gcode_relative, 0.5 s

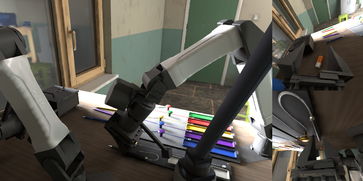R 151 148 18, 37 37 -85, -79 61 -8, 22. L 290 382 132, 78 -62 -12, -57 -63 -53, 75. Camera -295 248 405, 89 -26 -38, -26 -96 3

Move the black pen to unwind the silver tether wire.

T1 G91 G1 X-0.9 Y0.8 Z-0.1 A0.0 B0.0 C0.7 S12.1
